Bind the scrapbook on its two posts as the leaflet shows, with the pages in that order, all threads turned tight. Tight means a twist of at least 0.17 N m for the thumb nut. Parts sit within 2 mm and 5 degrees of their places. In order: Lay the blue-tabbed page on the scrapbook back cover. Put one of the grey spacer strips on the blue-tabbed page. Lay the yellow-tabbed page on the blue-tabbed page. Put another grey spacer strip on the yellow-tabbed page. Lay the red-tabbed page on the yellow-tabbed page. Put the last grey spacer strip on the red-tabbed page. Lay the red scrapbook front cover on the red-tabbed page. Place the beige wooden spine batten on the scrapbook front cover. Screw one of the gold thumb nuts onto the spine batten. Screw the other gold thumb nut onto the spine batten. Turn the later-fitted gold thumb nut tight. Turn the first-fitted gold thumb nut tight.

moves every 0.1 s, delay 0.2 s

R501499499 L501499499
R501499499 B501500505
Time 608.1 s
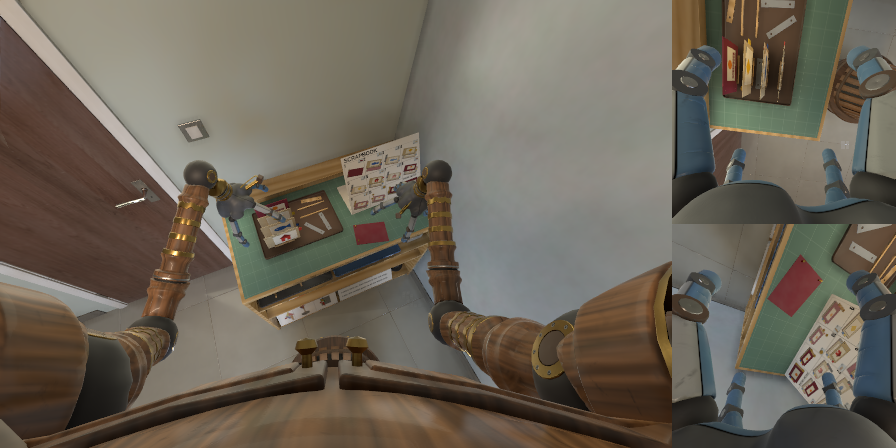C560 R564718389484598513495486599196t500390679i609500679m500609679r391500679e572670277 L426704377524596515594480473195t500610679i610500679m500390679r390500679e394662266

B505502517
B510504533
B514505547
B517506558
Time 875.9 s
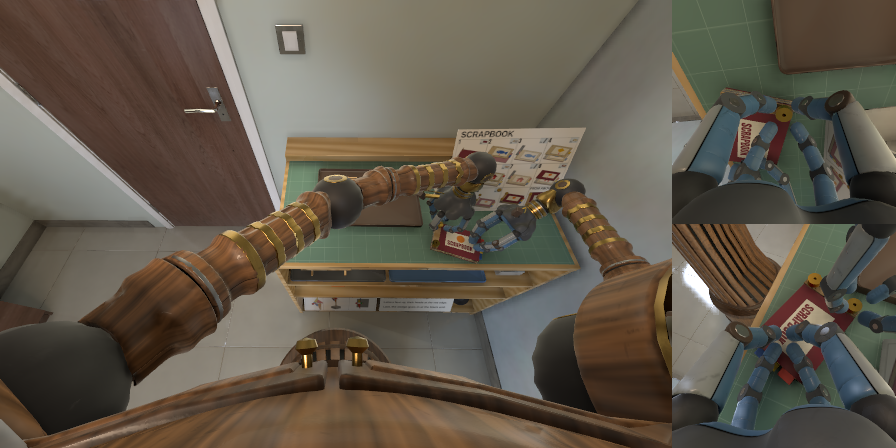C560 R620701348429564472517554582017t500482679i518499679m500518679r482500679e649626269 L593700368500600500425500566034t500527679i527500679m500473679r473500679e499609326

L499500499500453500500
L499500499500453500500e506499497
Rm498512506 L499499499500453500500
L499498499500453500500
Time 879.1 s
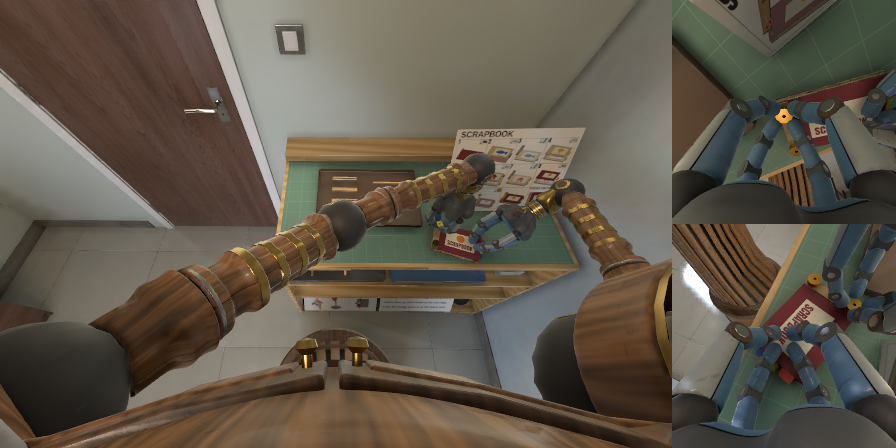C560 R620701348429564472517554582017t500482679i518499679m500518679r482500679e649626269 L593701368500600500599500516021t500521679i520500680m500480680r481500680e502619318

Lt500479488i470500481m500528481r527500481
Lt500484491i475500485m500522486r522500486
Lt500491496i481500489m500517490r517500490
Lt500491495i480500488m500518489r518500489
Lt500490494i479500487m501519488r520500488
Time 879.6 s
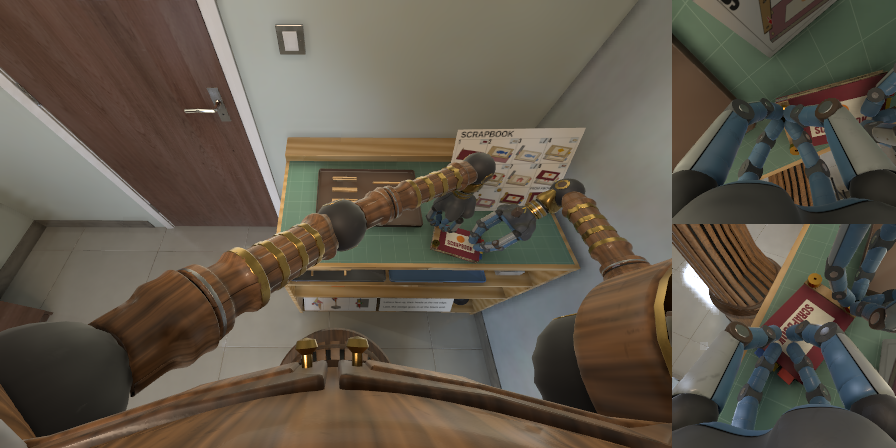C560 R620701348429564472517554582018t500482679i518499679m500519679r482500679e649626269 L593701368500600500599500516007t500513675i514500677m500486676r486500676e502619318

Rm496510504 Lt500489493i478500486m501520487r521500486
L499504499i477500485m501521486r522500486
L499507499t500488492i476500484m501522485r523500485
L499508499500514500500t500487492i475501483m501524484r524500484
Rr479507507 L499508499500534500500t500486491i474501482m501525483r525500483
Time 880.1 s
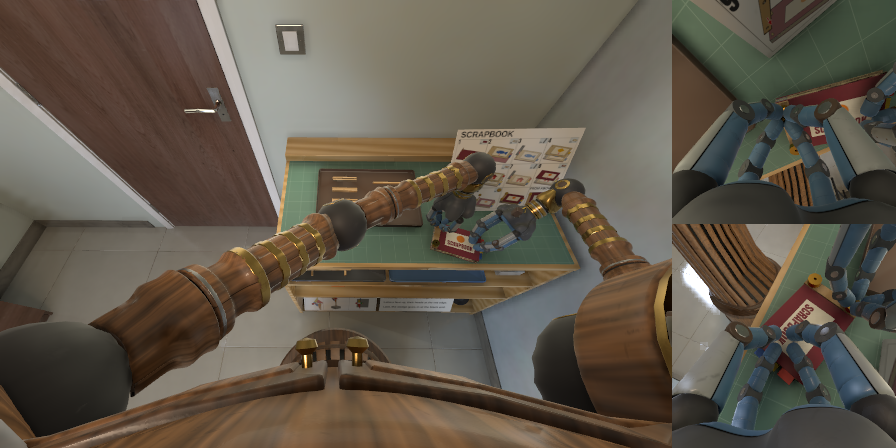C560 R620701348429565472517554583018t500482679i518499679m500519679r482500679e649626270 L594701368500600500599499516007t500512676i514499677m499485677r486500677e502618318

L499508498500545500500i473501481r526500482
Rm497509504 L499508498500548500500t500485490m501527482r527500481
L499508498500548500500t500484489i471501479m501527480r528500480
L499508498500548500500m501528479r529500479e502494503
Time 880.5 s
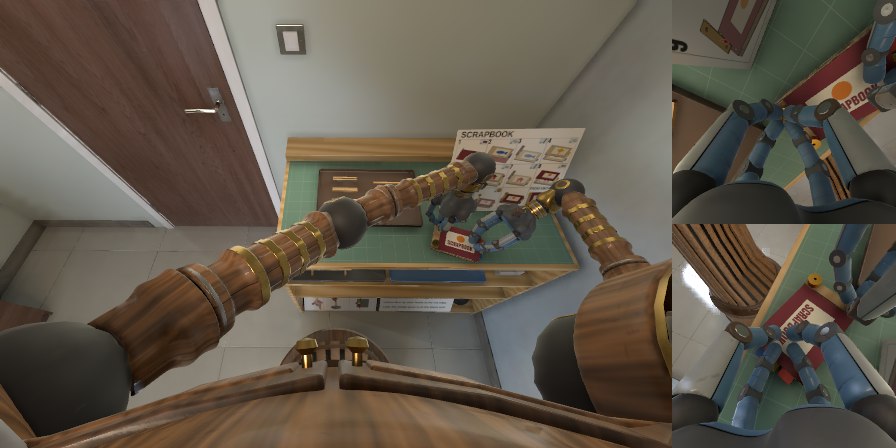C560 R621701348429565472517554583018t500482679i518499679m500519679r482500679e650626270 L594701369501600500590499457007t500512676i514499677m499485677r486500677e502617319

L498508498500549500500t500483488i470501477m501529478r530500478e502494504
L498508498500549500500t500482488i469501477m501530478
L498507498500548500500t500481487i468501476m501531477r531500476
L498507498500548500500i467501475m501532476r532500476
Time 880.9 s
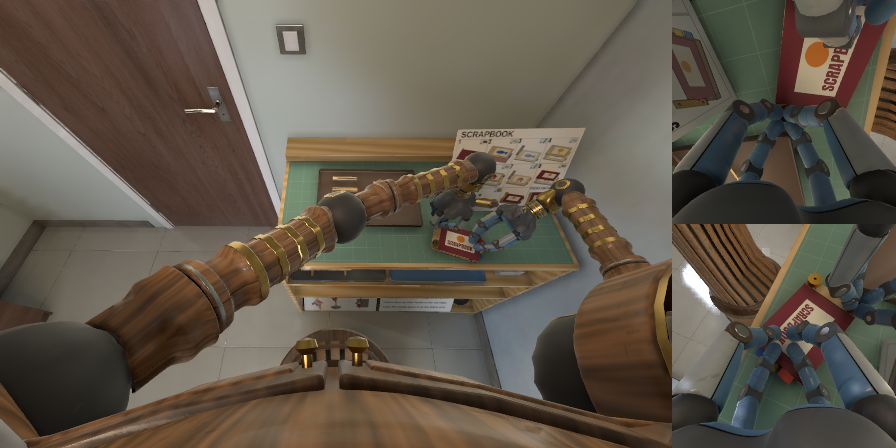C560 R621701348429565472517554582017t500482679i518499679m500518679r482500679e649626270 L594701369500600500539500408007t500512676i514499677m499485677r486500677e502615321

L498507498500549500500t500480486i466501474m501533475r533500475
L498507498500549500500
L498507498500549500500
L498507498499549500500e504493501
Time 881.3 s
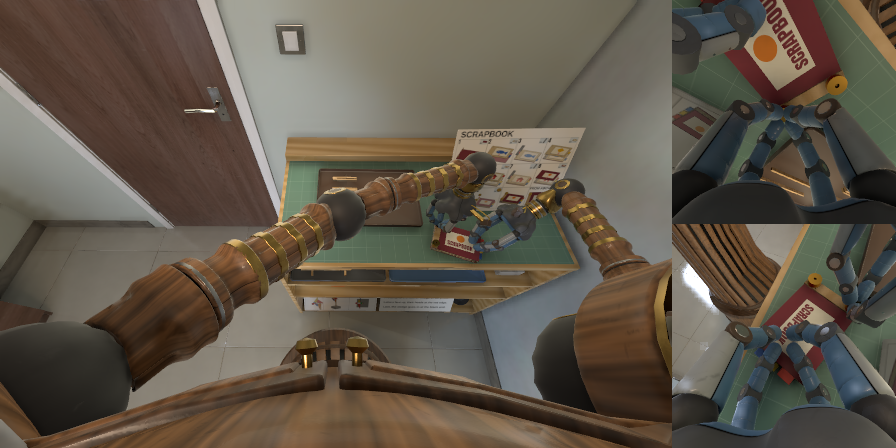C560 R620701348429564472517554583017t500482679i518499679m500518679r482500679e649626270 L594701369500600500467500405007t500512676i514499677m499486677r485500677e501614322

L498507498499549500500e505493501
L498507498500549500500e504496500
L498507498500549500500e503497499
Rr480508507 L498507499500549500500e504497499
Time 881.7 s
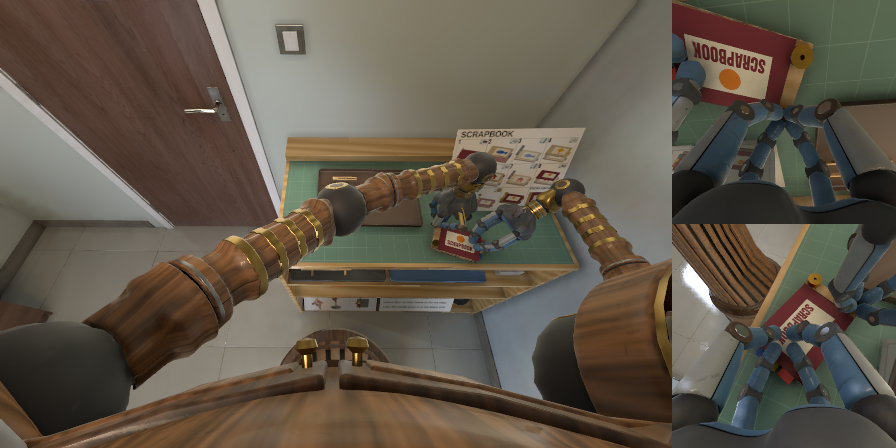C560 R620701348429564472517554583017t500482679i518499679m500518679r482500679e649626270 L594701368500600500413500451007t500512676i514499677m498486677r485501677e501611324

L497507499499548500500e504497499
L497507499499533500500
hold
Rm496509503 L498508499500503500500
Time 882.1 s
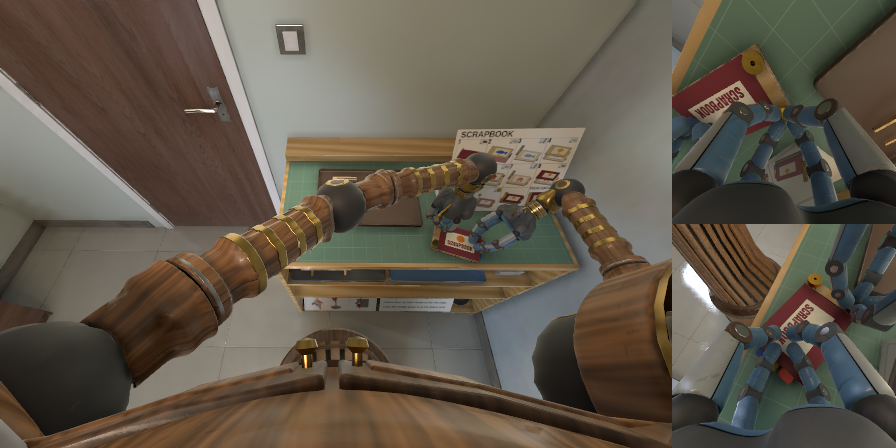C560 R620701348429564472517554583017t500482679i518499679m500518679r482500679e649626270 L594701368500600500401500512006t500513676i514495677m494486676r485505677e501610325

hold
L498508499500502500500
L498508499500513500500
L497508499500527500500
L497507499499534500500
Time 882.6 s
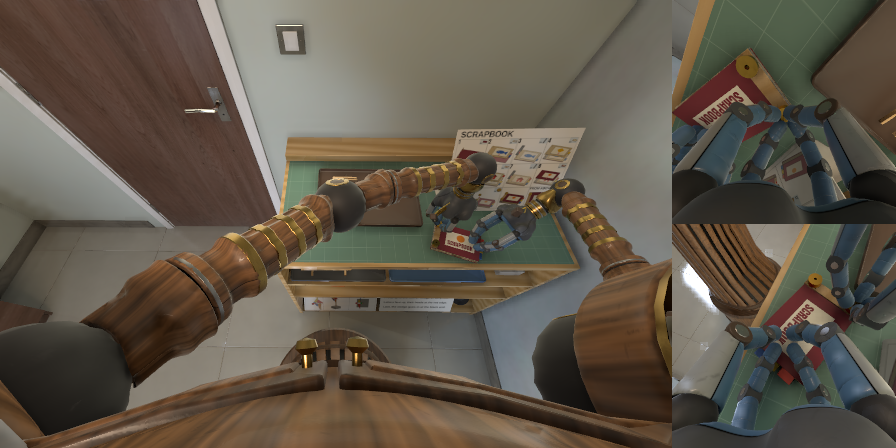C560 R621701348429565472517554583018t500482679i518499679m500519679r482500679e649626270 L594701368500600500401500517006t500513676i514494677m494486676r485506677e501610325

L498507499500534501500
Rm496508504 L498507499500523501500
L498507499500510500500r533490475
hold
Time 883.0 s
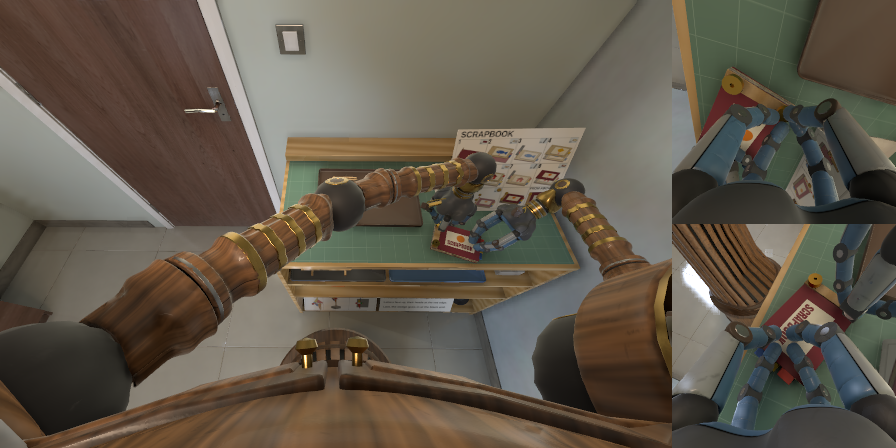C560 R621701348429565472516554582018t500482679i518499679m500519679r482500679e649626270 L594701368500600501419499559005t500512675i512489676m489488675r486510676e501610325

hold
Rt500496499i504501500m496512503r476508506 L498502499499493500500t500483487i471506477m507528478r530495477
Rt500490500i510501500m496519503r469508506 L498498499499487500500t500499496i489506490m506511490r512495490
R498503498t500486499i515500500m496527502r461508504 L498496499500490500500t500515501i517505500m505483501r484496500
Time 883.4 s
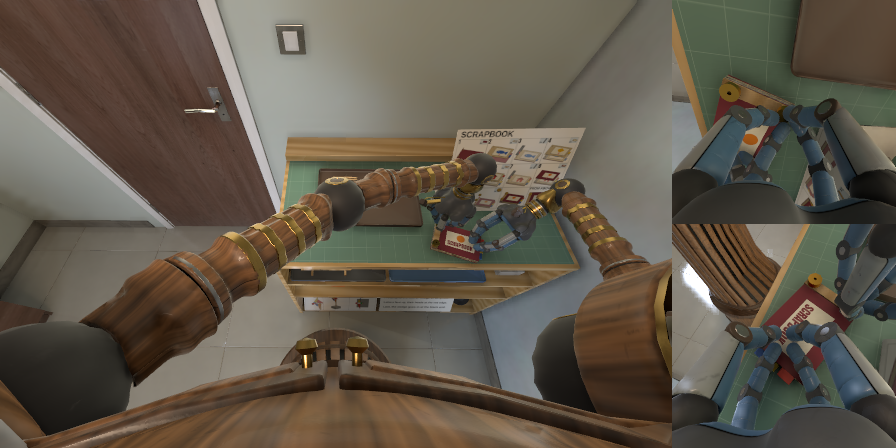C560 R621701348429565472517554583018t500482679i518500679m500518679r482500679e649626270 L594701368500600501420499561004t500512675i512489676m488488675r486510676e501610325

R499499498t500483500i518500500m496536502r452508504 L498494499500496500500t500529504i527504502m505472503r472496503
R499494497t500483500i519500500m496542501r446508502 L498488500i535505505m511466506r469496505
R499490498m496538500r451508501 L499484500t500518503i522507504m507479504r480494503
R499485499i511500501m497529500 L500477499i509506502m505488502r492494501e499489507
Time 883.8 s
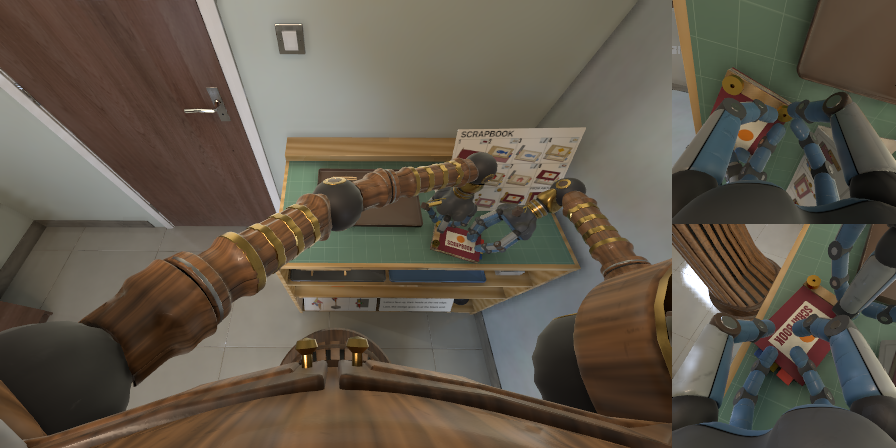C560 R620699348429565472517554583052t500464679i534500678m500535677r465500677e650625268 L593699368500600500414500551044t500533677i530494676m494470676r468506677e499610326

R498477500i510502502m497520502r510496500e510485501 L500470496m502491501
R496473499i510503502m499503502r527493501e514477502 L495467494502501497500m502491501r500499500
R496472499i510504502m502483502r528494500e511480502 L490469491503500494500m501491501
R496474499i509502502m503478501r516497499e507487503 L483475490504500492500
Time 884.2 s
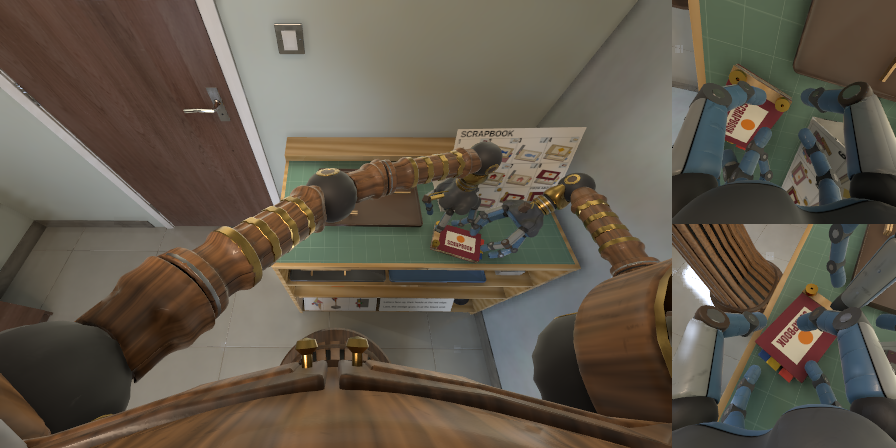C560 R620691347429564473517554583093t500456679i540498678m497568678r433505679e653619265 L592688368501600500414500551067t500545679i545500679m501458679r455500679e491608331

R498477499m503483500 L479480490505500490500
R500480499i499500500m501491499 L478483489505500489500m499502500
R500478499i496499499e508483503 L476482488505501487500m499504500
R500476498i495499499r501500500e512475504 L473481486506501485500
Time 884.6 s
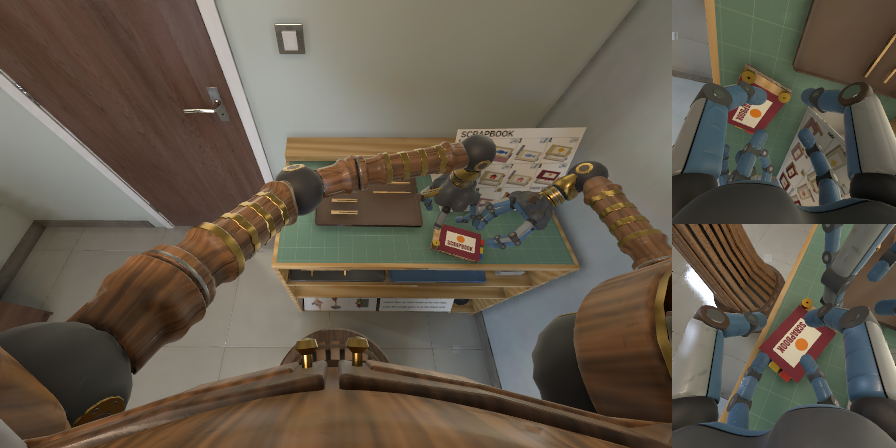C560 R619680347429565472517554583072t500455679i550501680m500547679r454500679e657615264 L586678364515599508414509551074t500545679i545500679m501450679r455500679e470616337

R499481498m500499500e508483504 L469480485507500484500m500503500
L467479484507500483500
R499498499 L475483487505500486500
L489492493
